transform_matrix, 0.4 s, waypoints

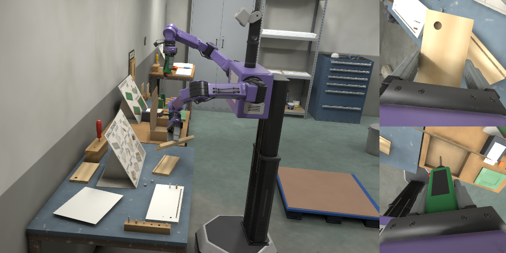R 479 -331 466, -1 1 -100, 38 -93 -1, 46. L 457 149 150, 6 64 -77, 28 -75 -60, 90. Base. Camera 570 1962 878, -10 -94 -33, -99 8 7
right matrix: 0.926 0.378 -0.010 0.479 0.378 -0.926 0.011 -0.331 -0.005 -0.014 -1.000 0.466; gripper: 0.046
left matrix: 0.958 0.279 0.062 0.457 0.177 -0.749 0.638 0.149 0.225 -0.601 -0.767 0.150; gripper: 0.090
base: 0.000 0.000 0.000

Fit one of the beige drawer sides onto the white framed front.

right matrix: 0.926 0.378 -0.009 0.479 0.378 -0.926 0.011 -0.330 -0.004 -0.013 -1.000 0.467; gripper: 0.036
left matrix: 0.977 -0.200 0.069 0.455 -0.187 -0.662 0.726 0.215 -0.100 -0.722 -0.685 0.155; gripper: 0.079
